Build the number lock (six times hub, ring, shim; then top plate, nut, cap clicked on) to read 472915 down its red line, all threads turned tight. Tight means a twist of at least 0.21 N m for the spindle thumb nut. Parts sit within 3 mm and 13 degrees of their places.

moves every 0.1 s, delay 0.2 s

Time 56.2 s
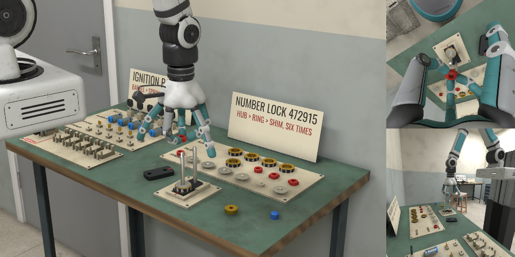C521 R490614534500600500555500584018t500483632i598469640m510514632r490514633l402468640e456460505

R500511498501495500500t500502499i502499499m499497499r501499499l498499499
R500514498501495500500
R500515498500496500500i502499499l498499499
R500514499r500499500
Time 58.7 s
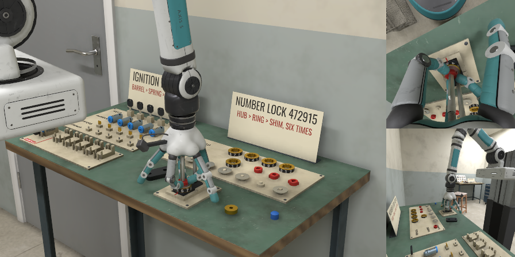C521 R490642534500600500548500588019t500482632i600468640m510515632r490513632l401467640e471481517

R499496498t500496500m502503500r498503500
R500492499t500495500m503504500r497504500
R500485499t500497500i504498497m502503500l495499497
R500473499i508497494r498503500l492498494
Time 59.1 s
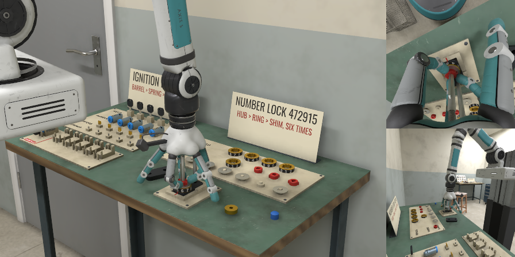C521 R490641534500600500548500588024t500479632i600468640m512517632r489515632l401467639e470479517

R500463498i508497493l491497494
R500460498i507498494m501500500l492497494
R500462499t500498500m501501500r499502500l494498495
R504468501500499500500t500495500i508498493m503504500r497505500l497499497
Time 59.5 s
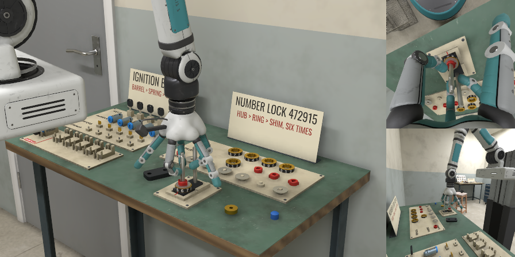C521 R490628534500600500548500588030t500477632i607465635m513519632r486518632l392465634e463468510

R509475504t500492500m505507500r495507500l498499498
R518485507500499500500i507498494r496506501l496499496
R527493511500498500500i502499498l496499496
R537498516500498500500
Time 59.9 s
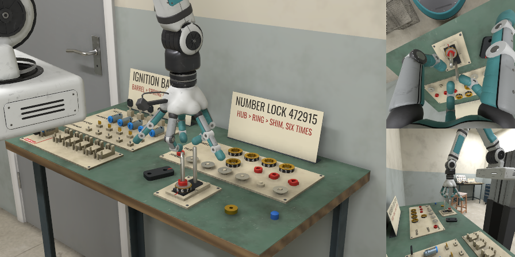C521 R492617535500600500548500588038t500473632i610464632m516522632r484522632l390464632e458462506

R545499520500497500500
R550500521500497500500l497499497
R551500522500497500500
R552499523500497500500
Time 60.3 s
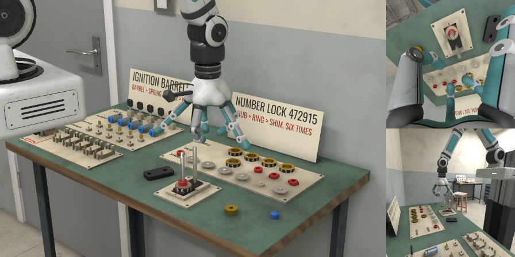C521 R507615542500600500544500590047t500469632i613463629m519526632r482525633l389464631e464467508

R552500523501496499500
R551506522501496499500
R548514521500497499500
R541523518500498499500
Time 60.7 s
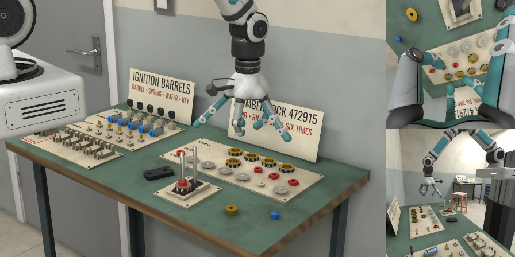C521 R530615553499600500540500592047t500469632i613463629m519526632r482526633l389464631e473479511

R533531515501498499500
R523536510
R515538506501499499500
R508534503
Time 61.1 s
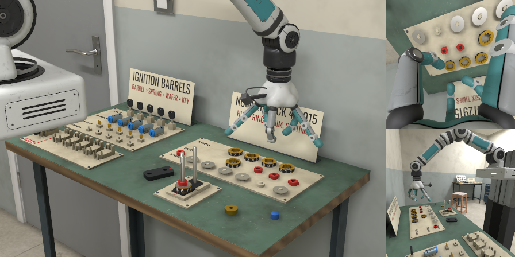C521 R548625561499600500536501593047t500469632i613463629m519526632r482526633l389464630e483498516

R503528501
R501518500
R500510499
R500504499
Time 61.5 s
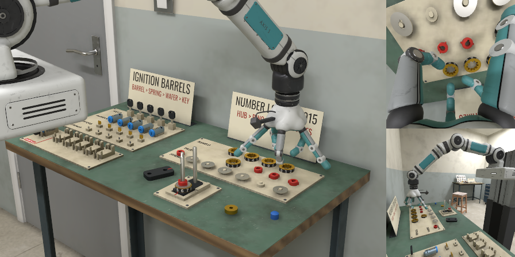C521 R553640563500600500535500594047t500469632i613463629m519526632r482526633l389464630e487514518

hold
hold
hold
hold
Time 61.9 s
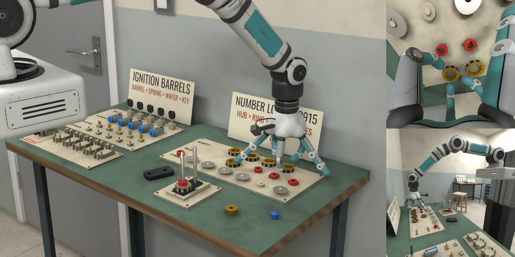C521 R553643563500600500535500594047t500469632i613463629m519526632r482526633l389464630e487516518

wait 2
R503500501
R506502503
R506507503
R504510502
R501510500
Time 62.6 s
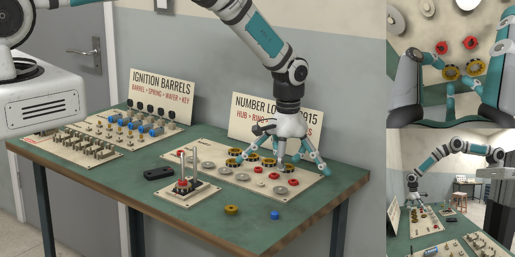C521 R555644564500600500535500594047t500469632i613463629m519526632r482526633l389464630e488520519

R500506499
R500502499
hold
Rm500500501
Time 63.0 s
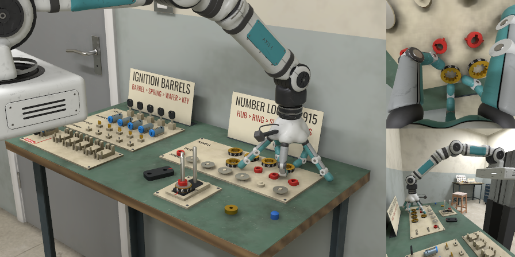C521 R556648565500600500535500594047t500469632i613463629m519526632r482525632l389464630e488524519

Rt500499501
Rt500500501m499499501r500499501l499500499
Rt500504501m497496501r503496501
Rt500507500m495494500r505494500
Rt500510500m494492500r506492500
Rt500505500m497496500r503496500
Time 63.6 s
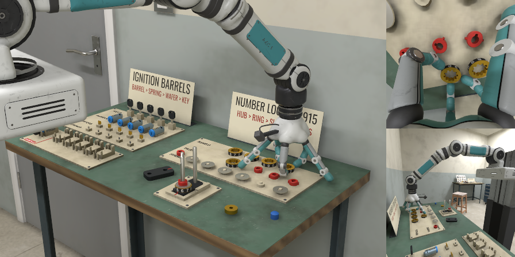C521 R556648565500600500535499594042t500471632i613463629m517523633r483523633l389464631e488524519

Rt500501500m500499500r500500499
Rt500503497i499500501m498498497r501498497l499499499
Rt500505496i496501504m497495496r503496496l502500501
Rt500507496i493502506m496494496r504494496l505501504
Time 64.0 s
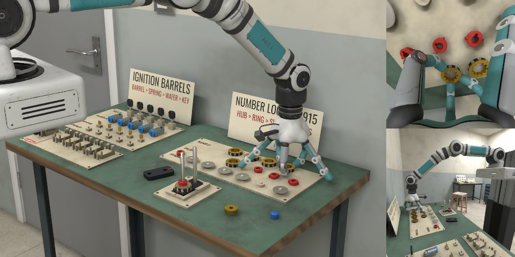C521 R556648565500600500535499594035t500475632i612463630m515521633r485520632l390464632e488524519

R499498498i493503506l507502506
R499494498i494502505l506502505
R500491499i494502505l506502505
R500488499i494502505
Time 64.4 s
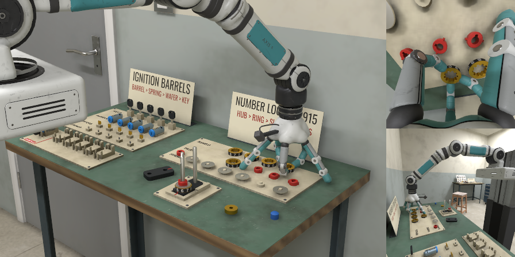C521 R556648565500600500535500594034t500475632i608465634m515521632r486519632l394465635e488524519

R499487499i494502504l504502503
R499484499
R498474498
R495464497500501500500i496501502r504496498
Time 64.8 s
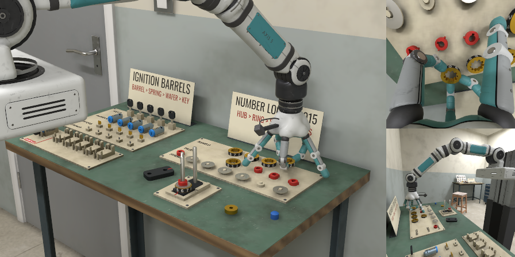C521 R556643565500600500535500594034t500475632i600467640m515521632r486519632l400467640e488520519

R490457495500502500500t500507496i495502503l501500500
R483456491499503501500
R474461487499505501500i495502503l501500501
R467469484500507500500l504501502
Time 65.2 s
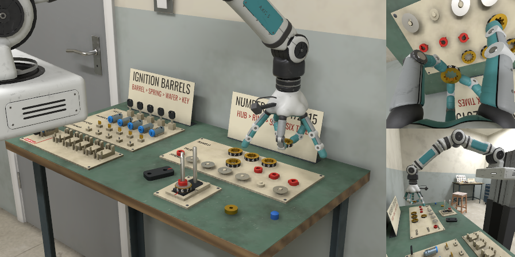C521 R552625563500600500538500593034t500475632i595469643m515521632r486520632l402468641e484501516

R461479482500508500500
R458487480500508501500l501500501
R457494479500508501500i499500500m497494497l502501501
R457498478500509501500
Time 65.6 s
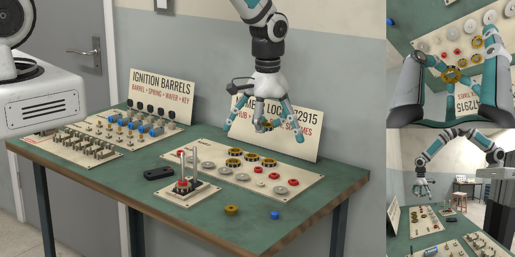C521 R535616556500600500548500588034t500475632i592470644m515521632r486520632l405469643e475482512

R456499478500509500500i499500500r503495497l497499498
R456499479500509500500i498501501
R456499479500509501500
R456499479499509501500
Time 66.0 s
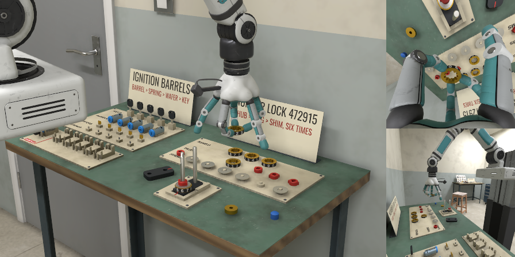C521 R519615548501600501558499581034t500475632i591471644m515521632r486520632l407470645e469473510

R458499479499508501500
R461499481500507500500
R467499483500507500500
R474499487500505501500
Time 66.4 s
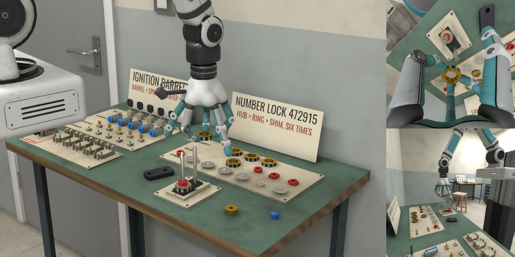C521 R498615538501600500569500572034t500475632i589471645m515521632r486520632l401468641e460463506

R483499491500503501500
R490500494500502500500
R496499497
hold
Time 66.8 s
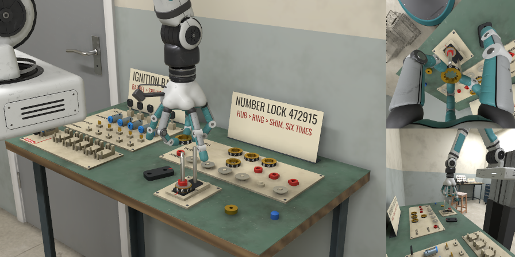C521 R490615534501600500573500568034t500475632i589471645m515521632r486520632l401468641e456461505

R500499498500500501500
hold
hold
hold
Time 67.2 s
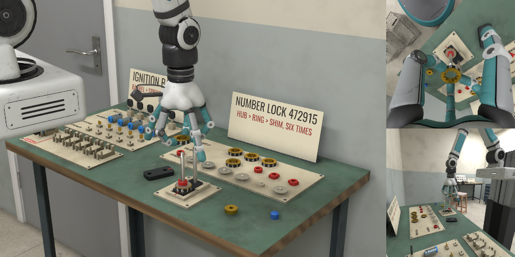C521 R489615534500600500573500568034t500475632i589471645m515521632r486520632l401468641e456461505

R500504499
R500511498500499500500
R500521498
R500529499501499500500
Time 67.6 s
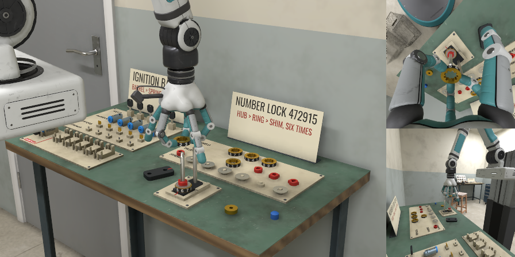C521 R489618534500600500573500568034t500475632i589471645m515521632r486520632l401468641e458462506

R500534499
R499534498
R499529499500500499500
R500523499
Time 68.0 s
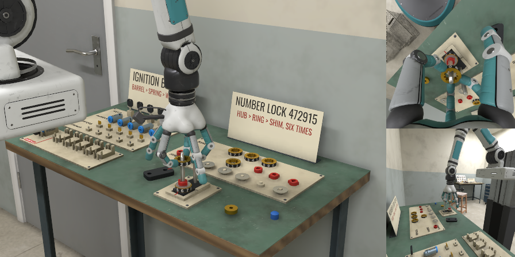C521 R490632534499600500572500569034t500475632i589471645m515521632r486520632l401468641e466472513

R500516499
R500512498
R499508498
R500506499
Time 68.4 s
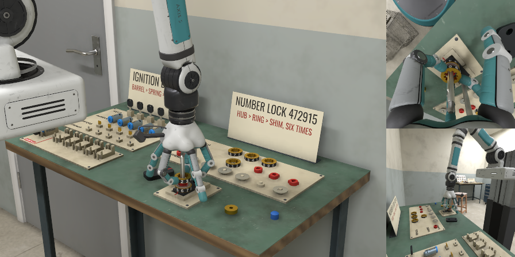C521 R490640534500600500572500569034t500475632i589471645m515521632r486520632l401468641e470479517

R500503499
hold
hold
R500499499t500503498m498497499r502498499
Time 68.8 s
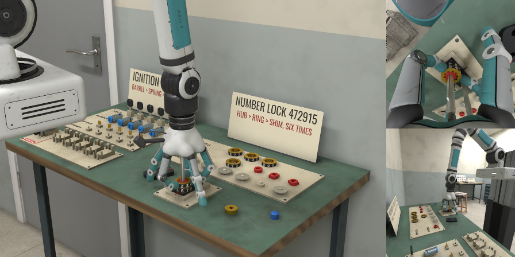C521 R490642534500600500572500569033t500475632i589471645m515521632r486520632l401468641e471481517

R500498499t500501500m500499500r500499500
Rt500499500m500501500r500501500
Rm501501500r499501500
R500498499t500499499
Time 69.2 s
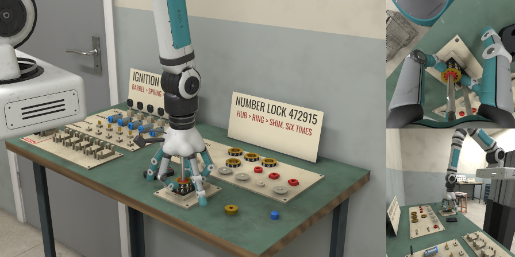C521 R490642534500600500572500569035t500474632i589471645m515521633r486520633l401468641e470481517

R500496499t500499499m501501499r499501499
R499491498t500495499i502499499m503504499r497504499
R499484498t500495500i512496493m503504500r497504500l494498495
R500472499i513495492m502503501l491497493
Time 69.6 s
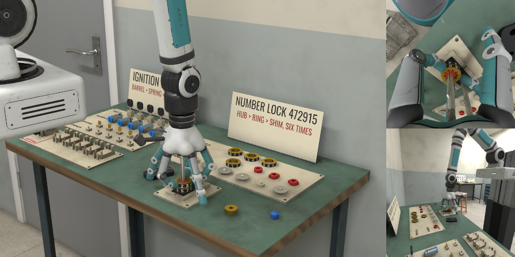C521 R490641534500600500572500569038t500473632i589471645m516522632r485521632l401468641e470480517

R500462499t500499501i513496492l493498495
R500458499i512496491l489496491
R500461498t500501501i512496490m499499500r500499501l492497492
R505469499500504501500i509497493m499499499r500499500l494498494
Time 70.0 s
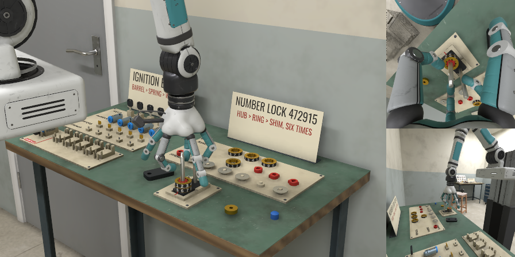C521 R490626534501600500572499569047t500469632i604466637m519526633r482525632l394465635e462467510

R513476500500510501500t500503498i503499498m498497498r502497498l499500499
R524486500500519500500t500501500i502499498m499499500r501499500l498500498
R534495500500527500500t500501499i499500501m499498499r502498499l500500501
R543500500500535500500t500503499i497501502m498497499r502497499l504501504
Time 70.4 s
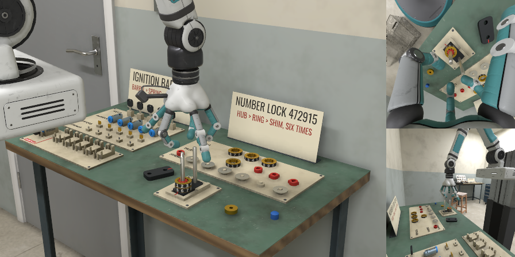C521 R493615534500600500579500561043t500470632i612464630m518524632r483523632l388464630e458462505

R550500501500540500500t500499501i502499498m500500501r499501501l499500499
R553499501500542500500t500498501m500500501r499501501l499500499
R553499500500543500500t500499501i503499497m501502501r498502501
R553502500500543499500
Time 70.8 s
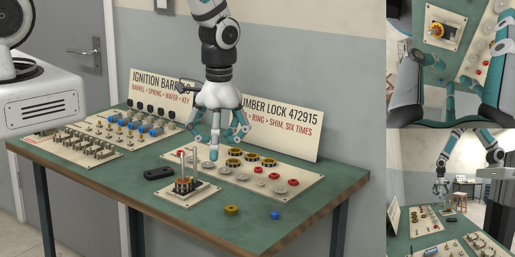C521 R513615535500600500599500510040t500471632i611464631m517523632r484522632l390464631e466466504

R551507501500542499500
R545519501500537499500
R537532501500531499500
R525540500500522499500
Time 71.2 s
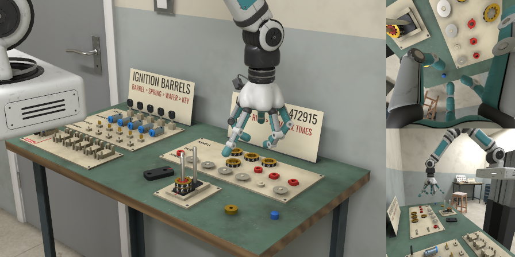C521 R538619536500600500583500444043t500471632i612463629m517524632r482523632l390465632e479480504

R515542500501513499500
R507537500501506499500
R502530499500502499500
R500520499500501499500
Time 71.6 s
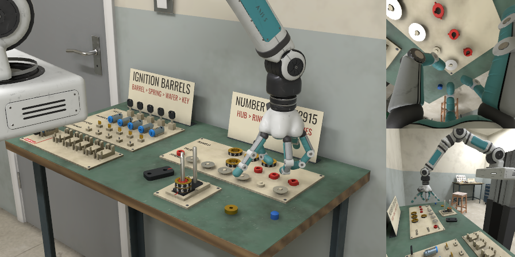C521 R547637536500600500567500426043t500471632i613463629m517524632r482523632l390465632e488496506

R499512499
R499505499
hold
hold
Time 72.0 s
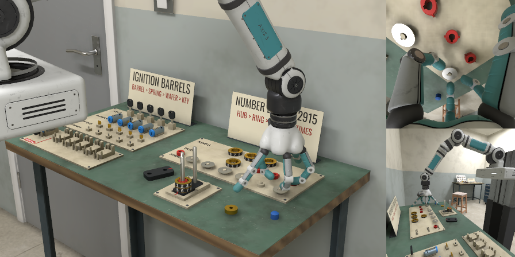C521 R547643536500600500566500425043t500471632i613463629m517524632r482523632l390465632e489501507

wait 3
R499500496500502500500
R499502492500504500500
R499504491500504500500
R499505493500503500500
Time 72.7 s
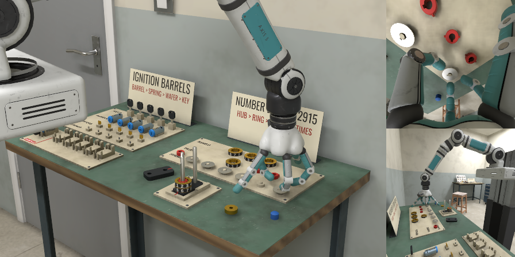C521 R547644536500600500566500424043t500471632i613463629m517524632r482523632l390465632e490501507

R499505496
R499505499
hold
hold
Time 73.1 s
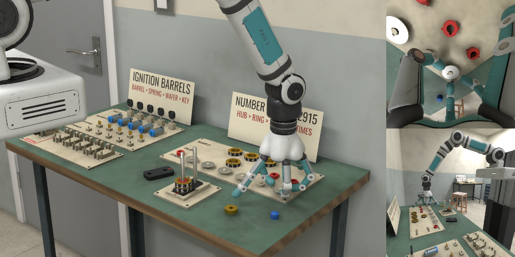C521 R547646533500600500562500422043t500471632i613463629m517524632r482523632l390465632e491502506

R500499499t500502500m499499500r501499500
Rt500506500m497496500r503496500
Rm495493500r505493500
Rt500505500m496494500r503496500
